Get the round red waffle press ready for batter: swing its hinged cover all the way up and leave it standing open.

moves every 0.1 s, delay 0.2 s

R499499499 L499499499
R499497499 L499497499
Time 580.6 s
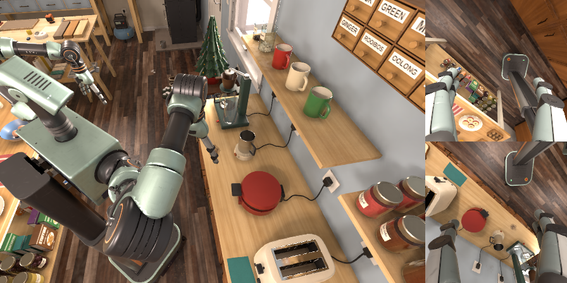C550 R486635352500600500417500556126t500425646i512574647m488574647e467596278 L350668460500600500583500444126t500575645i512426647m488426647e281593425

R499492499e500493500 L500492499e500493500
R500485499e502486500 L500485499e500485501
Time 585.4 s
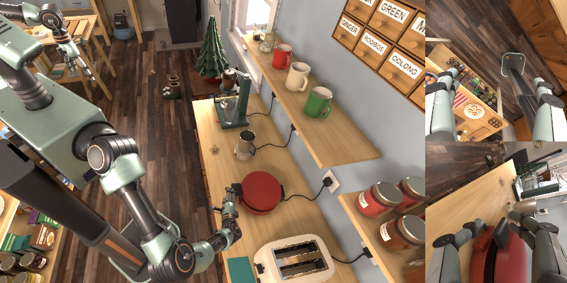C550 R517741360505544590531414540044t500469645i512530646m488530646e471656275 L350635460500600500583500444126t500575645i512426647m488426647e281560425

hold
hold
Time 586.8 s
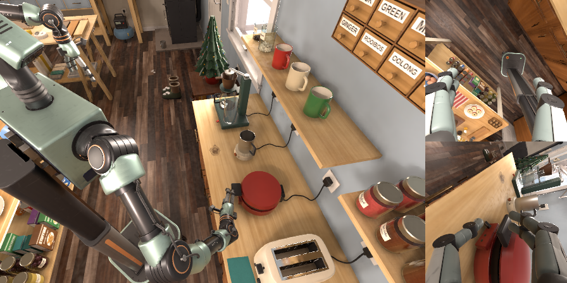C550 R518741361506544590531414540042t500470645i512529646m488529646e471659277 L350635460500600500583500444126t500575645i512426647m488426647e281560425

R517501508t500504500i500496500m500496500
R511500505t500504500i500496500m500496500
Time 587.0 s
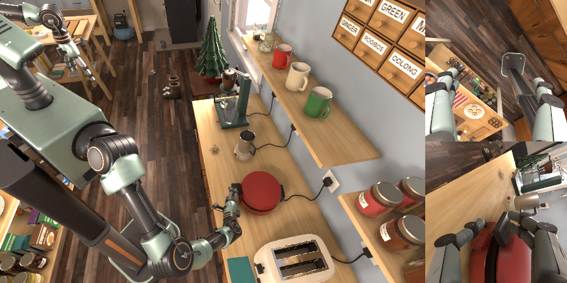C550 R523742364506544590531414540037t500472645i512526646m488526646e472663281 L350635460500600500583500444126t500575645i512426647m488426647e281560425

R505499501t500504501i500496501m500496501
R501499500t500504501i500496501m500496501
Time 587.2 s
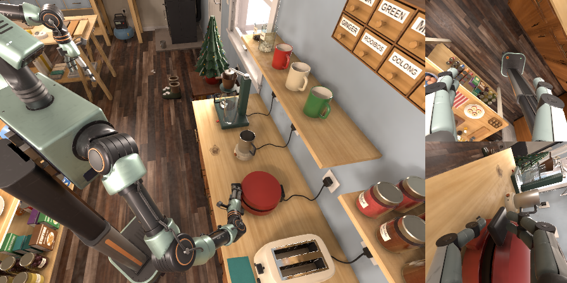C550 R527743366506544590531414540032t500475645i512524646m488524646e473664283 L350635460500600500583500444126t500575645i512426647m488426647e281560425

Rt500504500i500496500m500496500
Rt500506500i500494500m500494500
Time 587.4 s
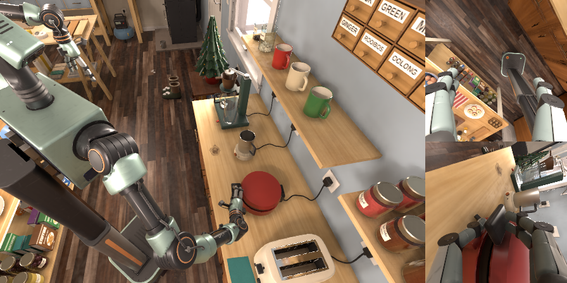C550 R528743366506544590531414540028t500477646i512522647m488522647e473664283 L350635460500600500583500444126t500575645i512426647m488426647e281560425

Rt500506500i500494500m500494500
R500496500500500501500t500501500i500495500m500499500
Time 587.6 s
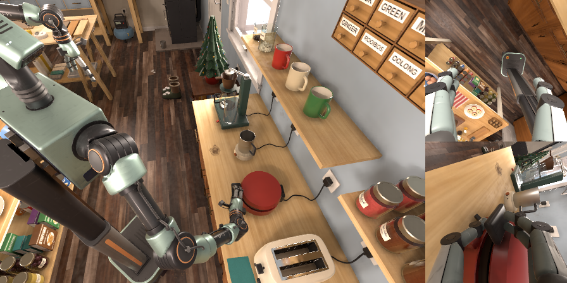C550 R528743366506544590531414540023t500480646i512520647m488520647e473664283 L350635460500600500583500444126t500575645i512426647m488426647e281560425

R501489500500500504500t500499499i500494499
R503478500501500507500i500494500m500500499
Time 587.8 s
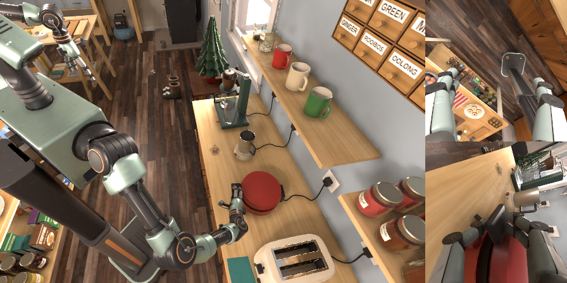C550 R528743366506544590531414540019t500481646i512516647m488519648e473664283 L350635460500600500583500444126t500575645i512426647m488426647e281560425

R506466499501500510500i500495500
R510456499502500514500i500495500
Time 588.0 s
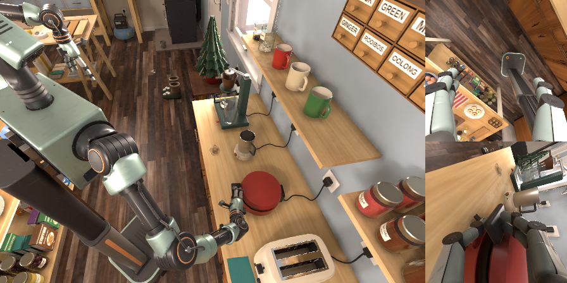C550 R528740366505544590534415540020t500479646i512513646m488518647e475661282 L350635460500600500583500444126t500575645i512426647m488426647e281560425

R517448499504501517500t500502500i500495500
R523445498506502519500i500495500
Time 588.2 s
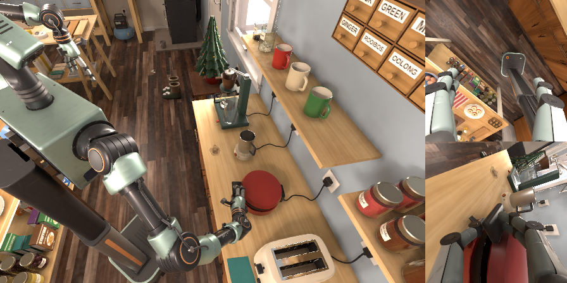C550 R529733366501544590541418540020t500478646i512510647m488518647e480653279 L350635460500600500583500444126t500575645i512426647m488426647e281560425

R529446498507504520500t500505498i500499499m500498499
R535449498508506520500t500509497i500497498m500495499
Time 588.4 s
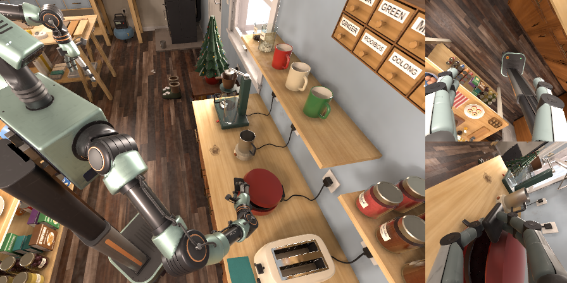C550 R533722366497541591551423537019t500477646i512507647m488518647e487644279 L350635460500600500583500444126t500575645i512426647m488426647e281560425

R540452498509508519500
R543457497509510518500i500496498m500496499
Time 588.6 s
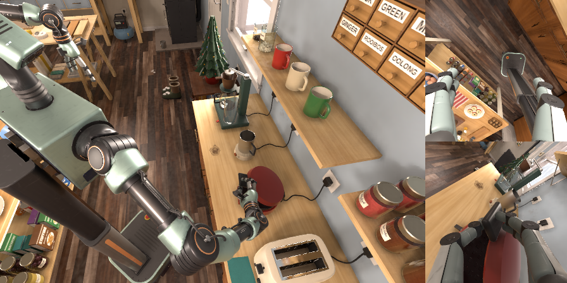C550 R539712366494536593563429532018t500478646i512507647m488518646e492638281 L350635460500600500583500444126t500575645i512426647m488426647e281560425

R546463497509512517500i500495498
R551468498508514517500 L499499499
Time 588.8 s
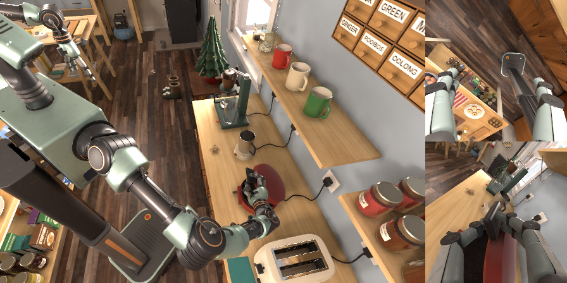C550 R548702366495530595574437524015t500479645i512507646m488514646e494637283 L350635460500600500583500444126t500575645i512426647m488426647e281560425

R553475499507516516500m500499500
R555480501506518516500
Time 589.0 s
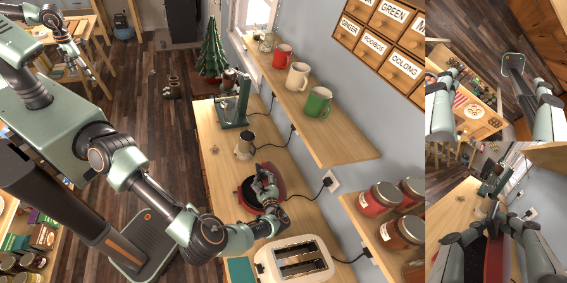C550 R561693366502523597585448511014t500480645i512507646m488513645e494640286 L350635460500600500583500444126t500575645i512426647m488426647e281560425

R554487503504519515500i500494497
R552493504503519514500i500493497
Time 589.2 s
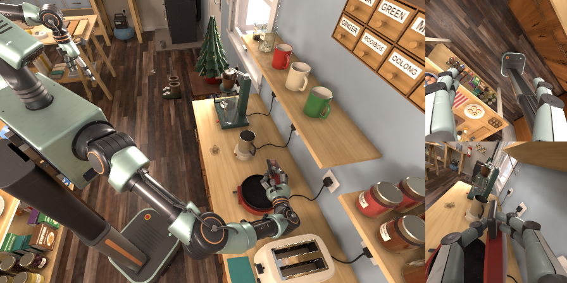C550 R572688366511520597591458498014t500480645i512508647m488513645e495645291 L350635460500600500583500444126t500575645i512426647m488426647e281560425

R549498505501518512500
R543502505500517511500
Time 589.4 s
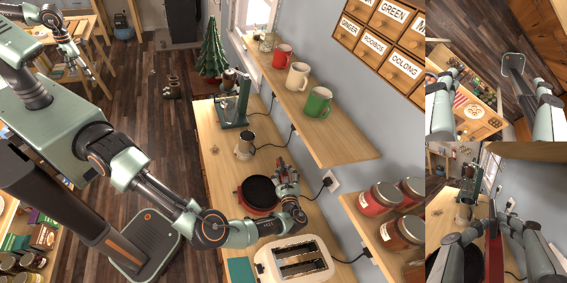C550 R580687366519520596593466489014t500480645i512509647m488513645e497648297 L350635460500600500583500444126t500575645i512426647m488426647e281560425

R534503505498514509500i500492497
R525504505498511506500
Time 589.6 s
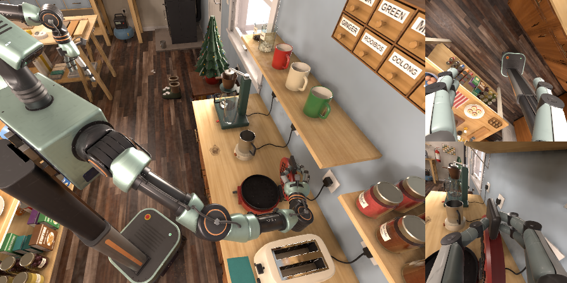C550 R593687367531521593594476475014t500481645i512510647m488513645e499650304 L350635460500600500583500444126t500575645i512426647m488426647e281560425

R516503504498508503500
R509502504498505502500
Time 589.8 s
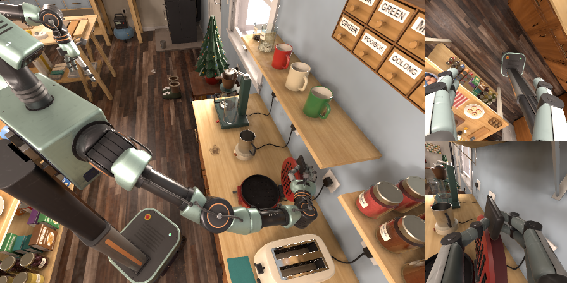C550 R598687367536524590593480469014t500481645i512512648m488513645e501650309 L350635460500600500583500444126t500575645i512426647m488426647e280560425

hold
R500499502t500503500
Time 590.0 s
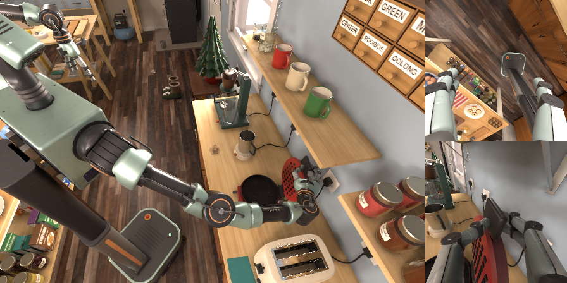C550 R601688368539526588592482464014t500482644i512513648m488513645e502650311 L350635460500600500583500444126t500575645i512426647m488426647e280560425

hold
hold
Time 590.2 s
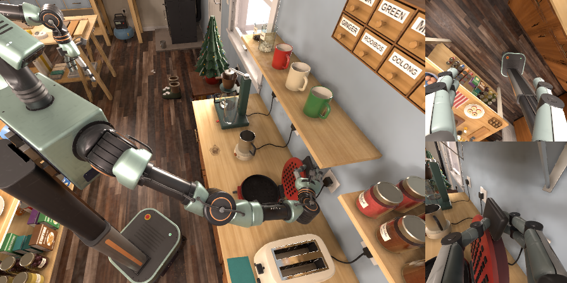C550 R602688368540527588592483463014t500482644i512513648m488513645e502650311 L350635460500600500583500444126t500575645i512426647m488426647e280560425

Rt500502500i500492497
R498499499t500501500i500498500
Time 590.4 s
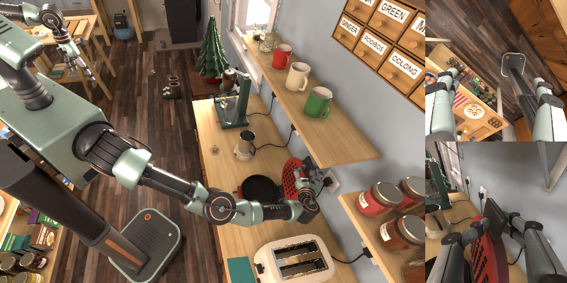C550 R602688368540527588592483463015t500481645i512513648m488513645e502650311 L350635460500600500583500444126t500575645i512426647m488426647e280560425

R498497494t500499500i500501500m500501500
R497495487500499499500t500498499i500502499m500503500
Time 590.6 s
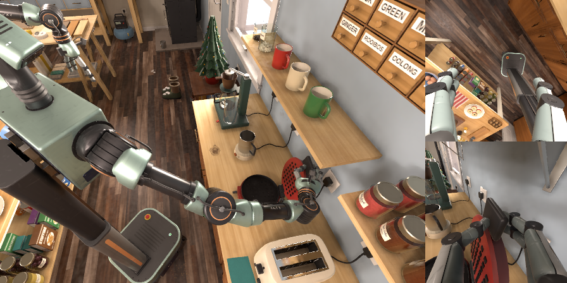C550 R602688368540527588592483463015t500481645i512513648m488513645e502650311 L350635460500600500583500444126t500575645i512426647m488426647e281560425

R494493477501498500500t500497499i500503499m500504500
R488492469503497501500t500495500i500506499m500506500
